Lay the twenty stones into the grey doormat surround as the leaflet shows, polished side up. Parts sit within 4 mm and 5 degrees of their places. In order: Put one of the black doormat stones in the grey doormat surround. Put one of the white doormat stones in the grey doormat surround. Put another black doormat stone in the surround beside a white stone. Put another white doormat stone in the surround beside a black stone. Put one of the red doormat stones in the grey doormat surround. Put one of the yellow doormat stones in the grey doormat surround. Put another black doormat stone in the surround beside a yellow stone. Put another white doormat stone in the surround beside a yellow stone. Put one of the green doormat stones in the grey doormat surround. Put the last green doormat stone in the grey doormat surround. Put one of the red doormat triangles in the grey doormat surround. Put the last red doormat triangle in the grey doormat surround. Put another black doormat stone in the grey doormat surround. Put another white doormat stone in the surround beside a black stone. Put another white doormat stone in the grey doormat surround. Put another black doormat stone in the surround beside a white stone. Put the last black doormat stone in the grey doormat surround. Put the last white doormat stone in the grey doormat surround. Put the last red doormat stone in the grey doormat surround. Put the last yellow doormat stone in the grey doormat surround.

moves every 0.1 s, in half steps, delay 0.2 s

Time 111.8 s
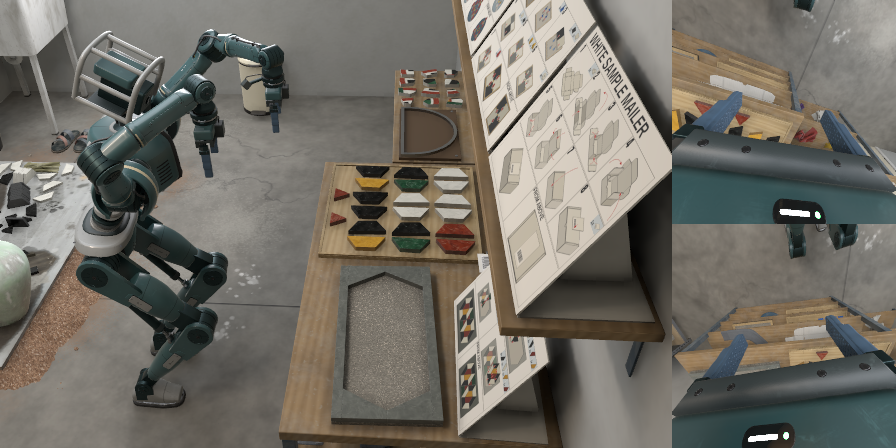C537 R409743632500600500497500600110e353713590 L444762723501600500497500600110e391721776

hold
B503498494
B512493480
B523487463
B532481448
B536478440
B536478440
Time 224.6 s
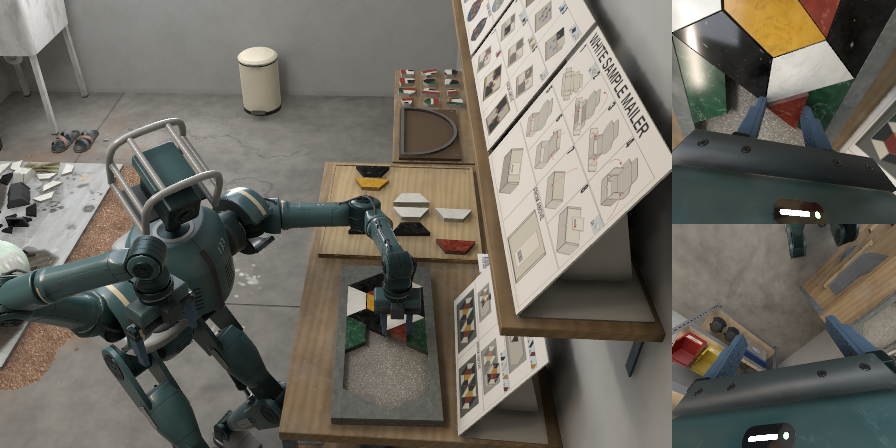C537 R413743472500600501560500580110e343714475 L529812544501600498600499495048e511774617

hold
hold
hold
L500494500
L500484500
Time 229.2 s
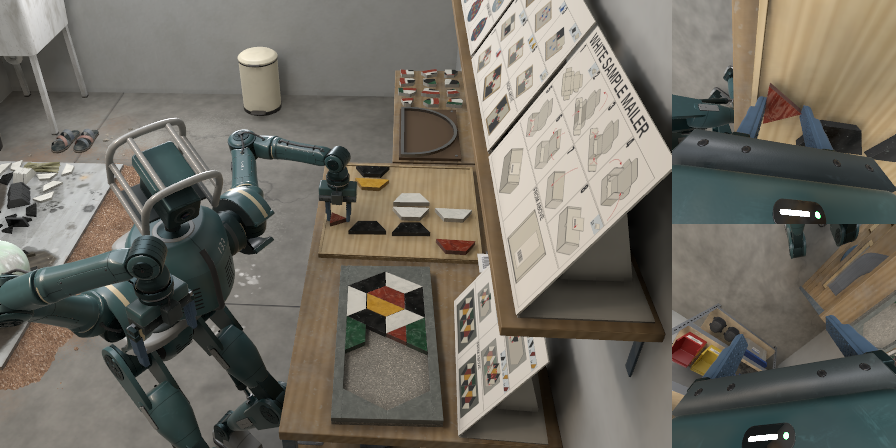C537 R413743472500600501560500580110e343714475 L492815664499600500600500490048e422764689

L500492500500500500490
L500476500e504500499
L503466492e512498500
L509462477e523498503
L516466453
L523474430
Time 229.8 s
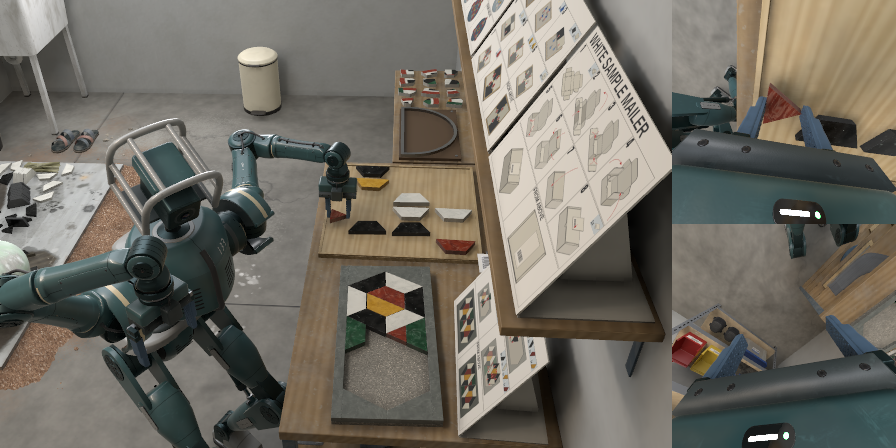C537 R413743472500600501560500580110e343714475 L492810663500600500600500490048e422763689

L528484408500498500500
L534492389
L536498376
L534502372500498500500
L532502373
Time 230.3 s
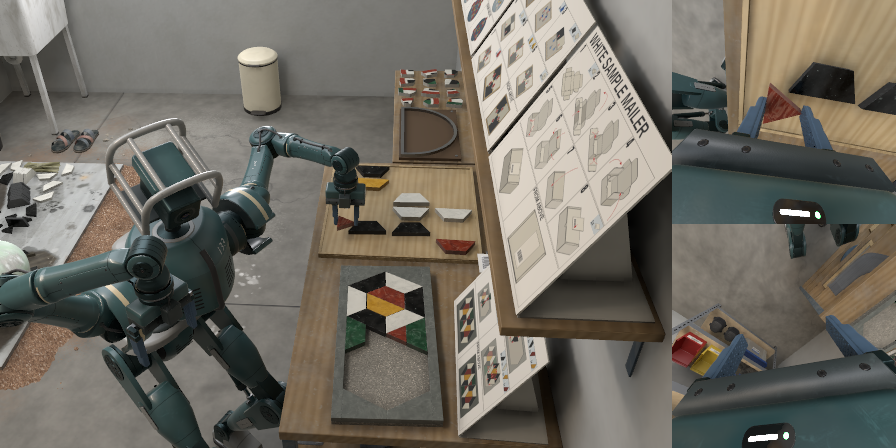C537 R413743472500600500560500580110e343714475 L500804638499600500600501491048e449761688

L532500375498498498500
L530500373
L527502371
L525502370498498500500e614548388
L523500370e595530378
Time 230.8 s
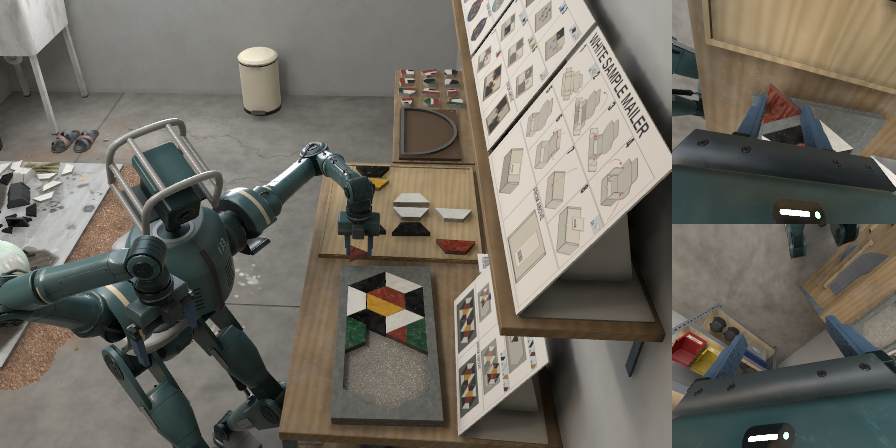C537 R413743472500600500560500580110e343714475 L508804603500600500600500492048e488773668

L519500370e577508379
L517504371e560482387
L516504375498498498500e545464395
Re500498498 L515506381e531466399
L513510397e521482413
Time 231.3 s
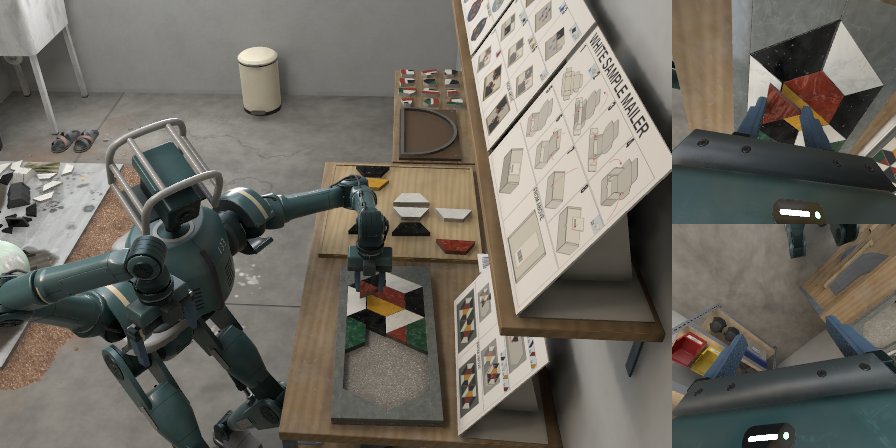C537 R413743472500600500560500580110e343714475 L514804568499600500600501494048e507773636

L510516420
L507516443500500500500
L503514463
L502510482
L501504494
